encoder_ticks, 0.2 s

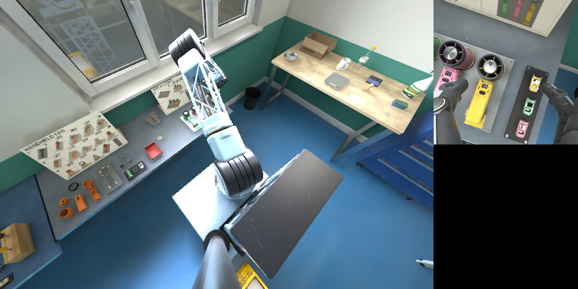R joints 16 67 -33 89 87 45 -27, 747 -418 109, 41 11 -91, 29 -96 1, 131, tips 0 -79 176, 30 125 157, 0 75 178, -30 124 157. Torso joints 632. Camera -11 159 1025, 36 -32 -88, -67 -75 0
2232,2809,1677,3056,3036,2564,1742,131,0,-79,176,30,125,157,0,75,178,-30,124,157,632

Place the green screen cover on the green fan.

2216,2822,1644,3039,2997,2565,1818,116,0,-72,176,30,125,157,0,65,178,-30,124,157,631
